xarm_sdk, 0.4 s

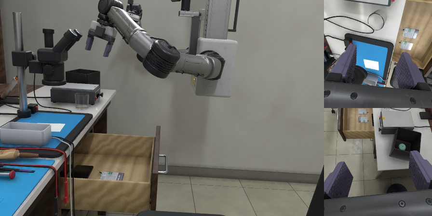R 461 -81 556, 13 82 -56, 97 2 25, 94. L 519 353 465, 28 5 -96, -95 13 -27, 66. Base. Camera 259 1511 565, -1 -96 -27, -100 -1 6
right.set_servo_cartesian([461.3, -81.3, 556.0, 155.8, -51.8, 110.6])
right.set_gripper_position(850)
left.set_servo_cartesian([519.1, 352.7, 464.6, -164.0, 5.0, -96.2])
left.set_gripper_position(593)
base.move(0.0, 0.0, 0.0)

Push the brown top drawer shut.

right.set_servo_cartesian([461.6, -81.5, 556.0, 155.8, -51.8, 110.6])
left.set_servo_cartesian([434.6, 408.4, 427.9, -174.0, 3.7, -90.0])
